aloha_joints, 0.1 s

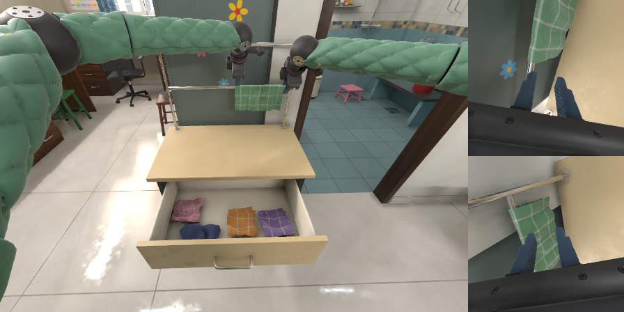R joints 105 44 -101 96 -112 64 -33, 961 -220 1072, 63 2 -77, -77 -3 -64, 29. L joints 109 19 -104 79 78 -69 -24, 1001 -15 1090, 56 2 -83, -83 -2 -56, 28. Torso joints 592. Base. Head 0 39. Camera 151 -3 1362, 77 0 -64, 0 -100 0
[1.894, 0.326, -1.823, 1.372, 1.354, -1.211, -0.425, 0.26, 1.839, 0.760, -1.760, 1.674, -1.951, 1.119, -0.580, 0.27, 0.592, 0.000, 0.000, 0.000, 0.002, 0.680]

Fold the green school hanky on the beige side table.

[1.872, 0.289, -1.827, 1.300, 1.361, -1.187, -0.452, 0.26, 1.823, 0.715, -1.753, 1.564, -1.953, 1.078, -0.616, 0.27, 0.592, 0.000, 0.000, 0.000, 0.002, 0.680]
